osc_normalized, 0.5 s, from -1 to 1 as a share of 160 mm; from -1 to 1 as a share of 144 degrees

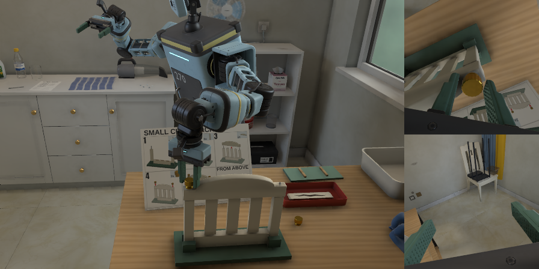R 451 -261 539, 81 51 -29, 55 -83 9, 110. L 472 629 263, -1 0 -100, 42 -91 -1, 37. Base. Camera 912 1336 812, -51 -75 -43, -83 55 3

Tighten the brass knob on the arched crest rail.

[0.000, 0.000, 0.000, 0.000, 0.000, 0.000, -1.00, 0.000, 0.000, 0.003, 0.005, -0.001, 0.425, 0.33, 0.000, 0.000, 0.000]
